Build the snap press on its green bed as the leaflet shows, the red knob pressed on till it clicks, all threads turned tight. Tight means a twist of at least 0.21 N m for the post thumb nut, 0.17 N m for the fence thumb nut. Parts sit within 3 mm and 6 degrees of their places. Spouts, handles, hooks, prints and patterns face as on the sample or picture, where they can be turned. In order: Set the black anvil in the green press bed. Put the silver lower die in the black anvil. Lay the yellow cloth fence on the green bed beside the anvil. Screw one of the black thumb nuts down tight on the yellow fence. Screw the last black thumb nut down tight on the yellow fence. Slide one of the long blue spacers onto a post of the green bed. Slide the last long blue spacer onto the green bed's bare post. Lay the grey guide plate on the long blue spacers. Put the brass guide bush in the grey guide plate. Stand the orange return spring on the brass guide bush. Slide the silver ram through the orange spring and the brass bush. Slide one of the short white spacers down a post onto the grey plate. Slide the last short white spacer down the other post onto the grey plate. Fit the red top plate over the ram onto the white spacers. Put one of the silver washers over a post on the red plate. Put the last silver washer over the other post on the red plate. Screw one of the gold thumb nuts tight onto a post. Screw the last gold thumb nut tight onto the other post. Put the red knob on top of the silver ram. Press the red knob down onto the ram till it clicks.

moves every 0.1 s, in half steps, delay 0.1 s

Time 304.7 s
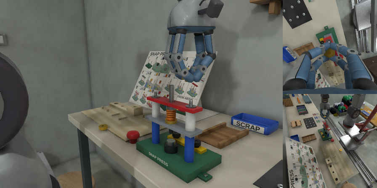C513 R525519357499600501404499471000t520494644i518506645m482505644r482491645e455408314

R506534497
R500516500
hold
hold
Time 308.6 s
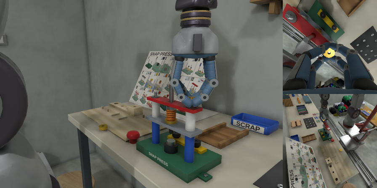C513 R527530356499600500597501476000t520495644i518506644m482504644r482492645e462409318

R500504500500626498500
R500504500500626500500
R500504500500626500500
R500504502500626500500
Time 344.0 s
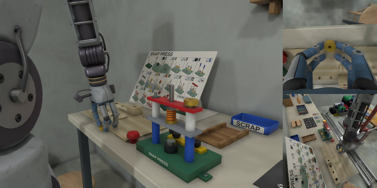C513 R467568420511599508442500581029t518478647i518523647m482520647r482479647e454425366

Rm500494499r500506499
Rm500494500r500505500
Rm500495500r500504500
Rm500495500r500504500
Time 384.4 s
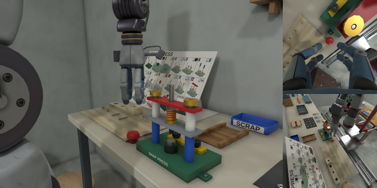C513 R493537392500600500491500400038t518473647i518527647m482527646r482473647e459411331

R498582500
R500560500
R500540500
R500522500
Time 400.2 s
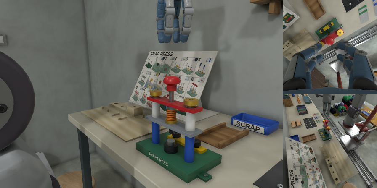C513 R517496368499600500509500400040t518472647i518528647m482528647r482472646e448408310

done
